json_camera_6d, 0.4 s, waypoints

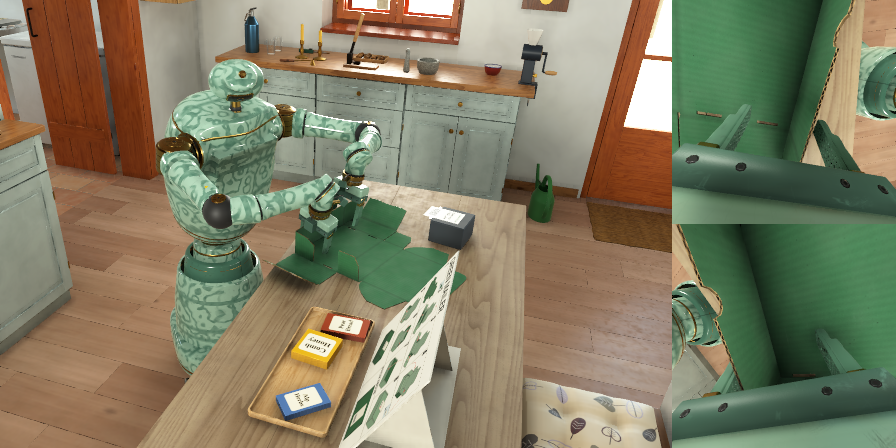R -66 55 1732, -15 72 68, 76 52 -38, 77. L 26 -24 1833, -19 88 42, -78 -40 48, 80. Base. Camera 893, 4 -88 -47
{"right": {"position": [-0.066, 0.055, 1.732], "rotation": [0.628, -0.466, 0.624, 0.765, 0.520, -0.381], "gripper": 0.077}, "left": {"position": [0.026, -0.024, 1.833], "rotation": [-0.591, 0.241, -0.770, -0.783, -0.400, 0.476], "gripper": 0.080}, "base": [0.000, 0.000, 0.000]}

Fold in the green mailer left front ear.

{"right": {"position": [-0.066, 0.069, 1.740], "rotation": [0.631, -0.459, 0.626, 0.756, 0.545, -0.363], "gripper": 0.080}, "left": {"position": [0.075, -0.045, 1.879], "rotation": [-0.598, 0.235, -0.767, -0.790, -0.333, 0.514], "gripper": 0.081}, "base": [0.000, 0.000, -0.001]}
